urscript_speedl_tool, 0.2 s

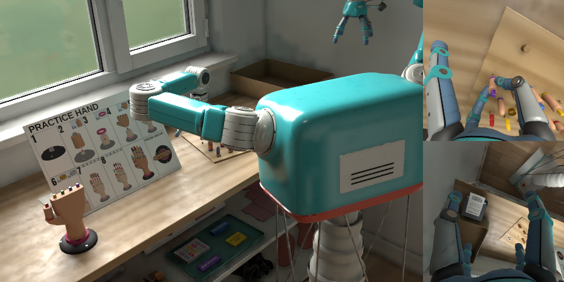R 467 469 1643, 0 100 0, -94 0 -35, 126, tips 0 -73 123, 72 0 123, 0 72 123, -72 0 123. L -83 748 1512, 0 100 0, -15 0 99, 10, tips 0 11 122, 90 0 114, 0 -12 122, -90 0 113. Base. Camera 797, -3 46 89, 100 7 0

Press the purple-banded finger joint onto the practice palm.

speedl(in_tool([0.000, 0.000, 0.000, 0.00, 0.00, 0.00]), a=5) # right
rq_move(0) # right
set_thumb([0.000, 0.000, 0.000]) # right
set_index([0.000, 0.000, 0.000]) # right
set_middle([0.000, 0.000, 0.000]) # right
set_ring([0.000, 0.000, 0.000]) # right
speedl(in_tool([0.003, -0.001, -0.027, 0.00, 0.00, 0.00]), a=5) # left
rq_move(255) # left
set_thumb([0.000, 0.000, 0.000]) # left
set_index([-0.017, 0.000, 0.010]) # left
set_middle([0.000, 0.000, 0.000]) # left
set_ring([0.018, 0.000, 0.010]) # left
set_base([0.000, 0.000, 0.00])
